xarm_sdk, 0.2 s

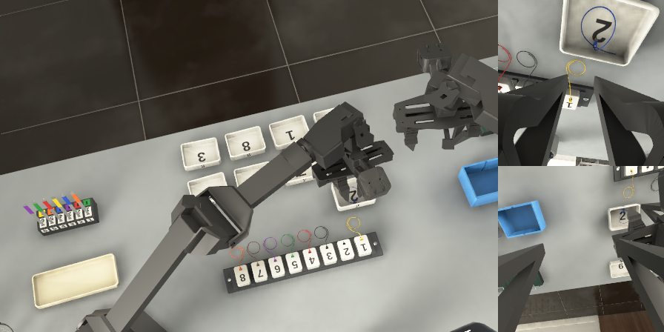R 324 -140 251, 2 0 -100, -1 100 0, 66. L 319 -16 69, -31 -5 -95, 28 -96 -4, 23. Camera -187 139 1228, 46 3 -89, -8 -99 -8
right.set_servo_cartesian([323.5, -140.2, 251.5, -179.9, 1.1, -179.5])
right.set_gripper_position(850)
left.set_servo_cartesian([319.1, -15.7, 69.4, -177.5, 17.9, 17.0])
left.set_gripper_position(300)

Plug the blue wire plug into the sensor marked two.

right.set_servo_cartesian([323.4, -140.1, 251.4, -180.0, 1.1, -179.5])
left.set_servo_cartesian([317.2, -20.3, 62.1, -177.2, 19.1, 9.6])
